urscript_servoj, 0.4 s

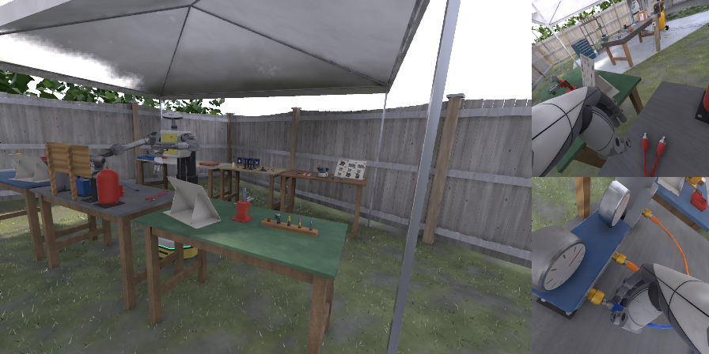R joints 52 47 -53 67 -123 86 -60, 682 -307 70, 7 40 -91, -3 -91 -40, 13, tips 16 34 134, 26 63 135, 7 63 135, -12 46 60. L joints 62 64 -64 124 -133 104 -49, 539 269 223, 17 -10 -98, -50 -86 0, 28, tips 15 -29 134, 25 -73 135, 7 -73 135, -11 -43 71. Torso joints 834. Base. Camera 1855 1883 586, -90 -40 -19, -41 91 4
servoj([0.9040, 0.8211, -0.9217, 1.1657, -2.1524, 1.4999, -1.0534]) # right
rq_move(223) # right
set_thumb([0.016, 0.034, 0.134]) # right
set_index([0.026, 0.063, 0.135]) # right
set_middle([0.007, 0.063, 0.135]) # right
set_ring([-0.012, 0.046, 0.060]) # right
servoj([1.0868, 1.1241, -1.1228, 2.1576, -2.3215, 1.8142, -0.8509]) # left
rq_move(186) # left
set_thumb([0.015, -0.029, 0.134]) # left
set_index([0.025, -0.073, 0.135]) # left
set_middle([0.007, -0.073, 0.135]) # left
set_ring([-0.011, -0.043, 0.071]) # left
set_torso([0.834])
set_base([0.000, 0.000, 0.0000])

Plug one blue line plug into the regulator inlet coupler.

servoj([0.9167, 0.8065, -0.9224, 1.1288, -2.1520, 1.4950, -1.0733]) # right
rq_move(255) # right
set_thumb([0.014, 0.052, 0.128]) # right
set_index([0.024, 0.054, 0.132]) # right
set_middle([0.006, 0.055, 0.131]) # right
servoj([1.0868, 1.1240, -1.1228, 2.1564, -2.3214, 1.8135, -0.8516]) # left
set_thumb([0.015, -0.028, 0.134]) # left
set_index([0.026, -0.074, 0.136]) # left
set_base([0.000, 0.000, -0.0001])
